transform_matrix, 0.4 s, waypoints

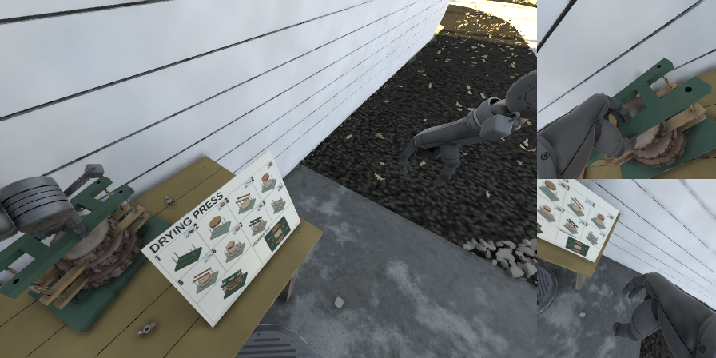R 399 -369 337, -17 -12 -98, 80 56 -21, 54, tips 15 12 124, 24 81 126, 6 81 126, -10 40 66, -21 39 60. L 353 459 216, 3 4 -100, -43 -90 -4, 24, tips 14 -26 124, 23 -65 126, 5 -66 125, -10 -43 56, -22 -42 51. Base. Camera 70 -3 685, 68 -3 -73, -4 -100 0
right matrix: -0.573 0.802 -0.171 0.399 0.820 0.560 -0.120 -0.369 0.000 -0.209 -0.978 0.337; gripper: 0.054; thumb: 0.015 0.012 0.124; index: 0.024 0.081 0.126; middle: 0.006 0.081 0.126; ring: -0.010 0.040 0.066; little: -0.021 0.039 0.060
left matrix: 0.904 -0.426 0.028 0.353 -0.427 -0.904 0.036 0.459 0.010 -0.044 -0.999 0.216; gripper: 0.024; thumb: 0.014 -0.026 0.124; index: 0.023 -0.065 0.126; middle: 0.005 -0.066 0.125; ring: -0.010 -0.043 0.056; little: -0.022 -0.042 0.051
base: 0.000 0.000 0.000

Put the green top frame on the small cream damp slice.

right matrix: -0.572 0.802 -0.170 0.399 0.820 0.560 -0.120 -0.369 -0.001 -0.209 -0.978 0.337; thumb: 0.015 0.013 0.124; little: -0.021 0.039 0.059
left matrix: 0.904 -0.426 0.027 0.352 -0.427 -0.903 0.044 0.458 0.006 -0.052 -0.999 0.210; gripper: 0.009; thumb: 0.017 -0.056 0.114; index: 0.021 -0.049 0.120; middle: 0.005 -0.050 0.118; little: -0.021 -0.042 0.050
